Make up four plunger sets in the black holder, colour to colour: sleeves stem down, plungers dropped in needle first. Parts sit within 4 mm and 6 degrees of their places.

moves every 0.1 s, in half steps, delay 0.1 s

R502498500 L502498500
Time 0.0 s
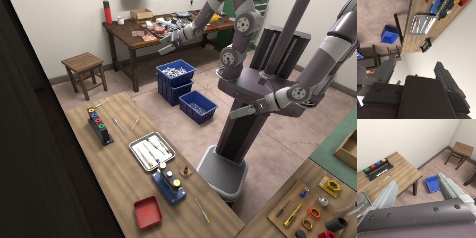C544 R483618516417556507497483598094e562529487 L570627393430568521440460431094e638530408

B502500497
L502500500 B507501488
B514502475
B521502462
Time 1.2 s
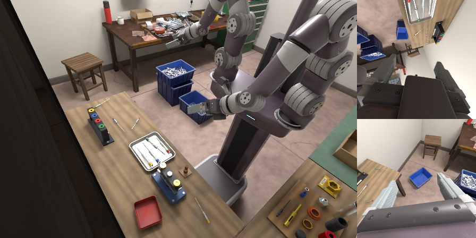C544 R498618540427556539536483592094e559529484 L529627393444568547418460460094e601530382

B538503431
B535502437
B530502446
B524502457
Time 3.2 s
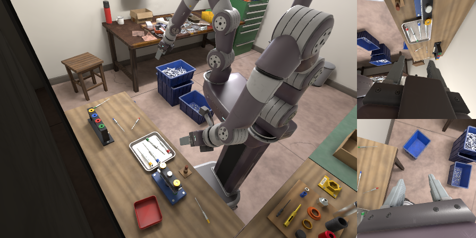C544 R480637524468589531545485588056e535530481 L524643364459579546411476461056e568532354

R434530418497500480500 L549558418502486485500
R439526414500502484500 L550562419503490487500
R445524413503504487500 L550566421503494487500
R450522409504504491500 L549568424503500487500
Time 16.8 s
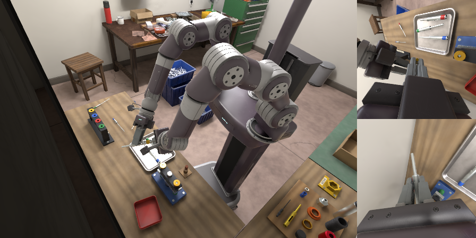C544 R469672381474575440524566572016e511566433 L489663380465575556528566430006e534555356

L492502500
L494502501
hold
hold
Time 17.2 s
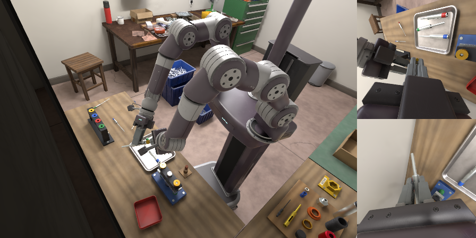C544 R469672381474575440524566572016e511566433 L487664380465575556528566430006e533556356

hold
hold
L502498501500500500516
hold
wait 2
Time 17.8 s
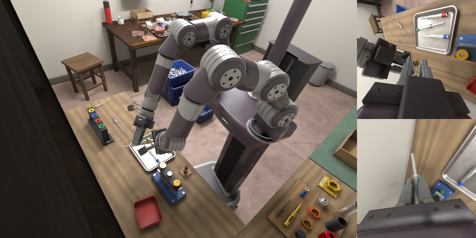C544 R469672381474575440524566572016e511566433 L487664380465575556528566430022e533556356

hold
hold
R489498515502492501500 L521482495500502502514
R479498530505482503500 L542468494499506504500
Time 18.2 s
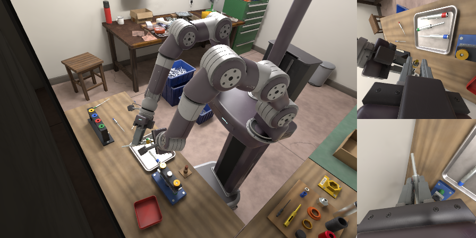C544 R469672381474575440524566572016e511566433 L488664380465575556528566430022e533556356

R473498540510470506500 L547470513493516512500
R472500544515460509500 L539484540485526522500
R471500549519456510500 L520510563482534527500
R471500550521454509500 L502534574480536528500
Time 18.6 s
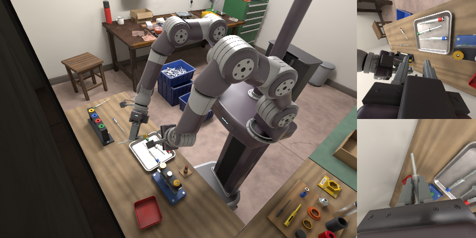C544 R463672388484579440505561579016e503566437 L496659383464575556514564424036e539550358

R473502548523454511500 L493546572478536528500
R475502548526454512500 L493550564476538529500
R478500545528454512500 L496552557476538527500
R480500542528454512500 L499554554475538525500
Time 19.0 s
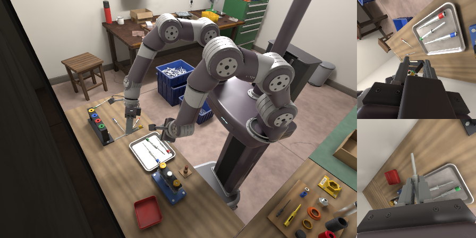C544 R457672399496587451472546584016e496565441 L495668398464576553480550416036e534557369

R481500540528454512500 L502556549475538525500
R481500538528454512500 L505558544473538523500
R482500535528454512500 L510564539472538521500
R482500533526454512500 L513568534472538519500
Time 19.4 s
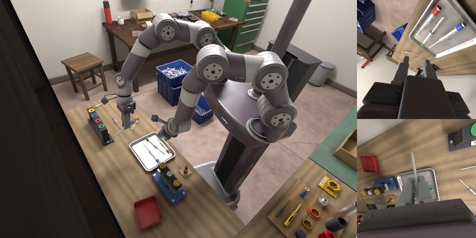C544 R452673408503595469441527577016e493565441 L495681408465580549449527419036e531567379

R483500531526454512500 L513568528475536517500
R483498529526454512500 L514568523477532514500
R484498529526454512500 L512560514484522510500
R483496529524452515500 L508548506491512506500
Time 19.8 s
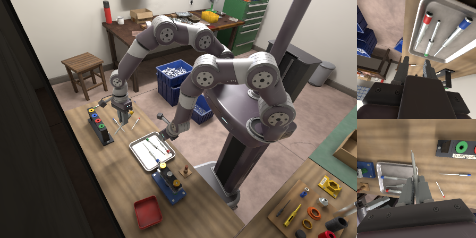C544 R447673416502599488417508555016e492567439 L497696415468585542426505433036e531579388

R482496527524452515500 L504526501497506503500
R480496528524454515500
R480496526525454516500 L502498500
R480496526525454516500
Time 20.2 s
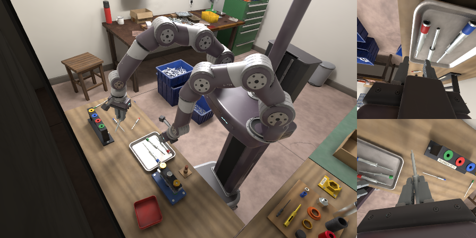C544 R442673423493600505403492524016e493567437 L498703416468586541422501438036e530585389

R479496524525456516500
R479496524523456517500
R481494521522458515500
R481494521522462515500
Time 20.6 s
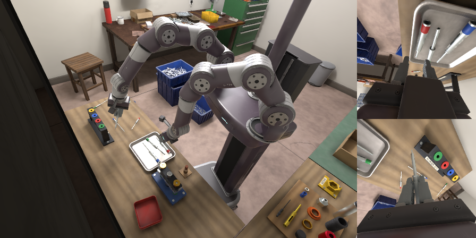C544 R436673429477596518403479488016e494567436 L498703416468586541422501437036e530585389

R479494522523462517500
R477496522523460517500
R473494525525460518500
R472494528528460520500
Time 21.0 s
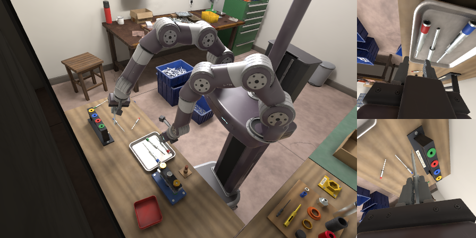C544 R431672435460589524414473457016e495568437 L498703416468586541422501437036e530585389

R468492529528460522500
R464492530530460521500
R464492528530458519500
R461492526532458519500
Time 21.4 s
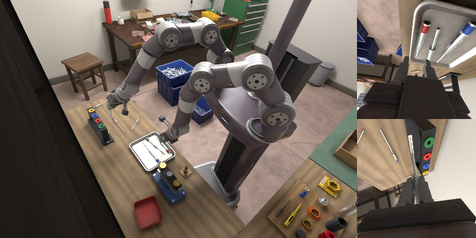C544 R423671441440576526435473429016e497572440 L498703416468586541422501437036e530585389

R460492529532458519500
R459494527531458517500
R459494525528460514500
R460494522526462512500
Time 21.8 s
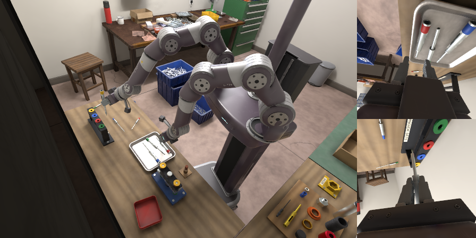C544 R413670447424562520464486408016e498580446 L498703416468586541422501437036e530585389

R466494519523468511500
R474496513518476508500
R489496505509486504500
R500496500
